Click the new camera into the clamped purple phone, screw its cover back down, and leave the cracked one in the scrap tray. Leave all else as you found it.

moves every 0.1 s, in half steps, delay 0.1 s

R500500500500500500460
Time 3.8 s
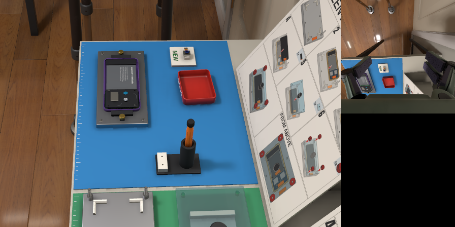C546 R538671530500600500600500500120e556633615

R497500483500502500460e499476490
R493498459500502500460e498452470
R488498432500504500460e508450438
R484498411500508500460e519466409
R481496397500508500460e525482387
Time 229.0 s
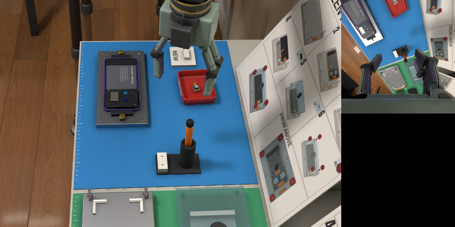C546 R513664429500600500594500467080e531620516

hold
hold
hold
hold
hold
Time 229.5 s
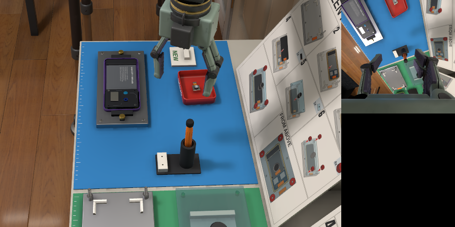C546 R513664429500600500594500467080e532620516

done
